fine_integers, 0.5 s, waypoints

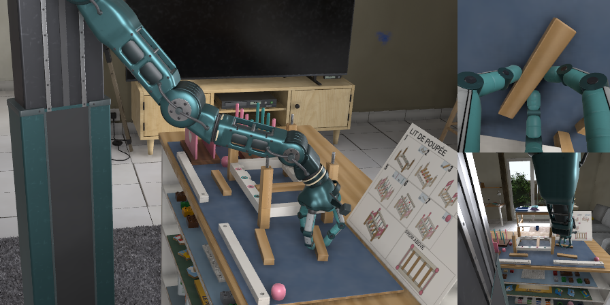R 415 422 24, 0 0 -100, -51 -86 0, 30, tips 0 -25 152, 19 11 151, -20 11 151. Base. Camera 1488 -546 795, -78 51 -36, 54 84 4
41525,42168,2404,-30274,8327,-49,3041,0,-2550,15178,1946,1124,15061,-1952,1127,15100,0,0,0

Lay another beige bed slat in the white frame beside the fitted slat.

41519,42199,5192,-30266,8326,-61,1242,0,-1693,14898,1245,704,14812,-1252,669,14771,-7,0,1
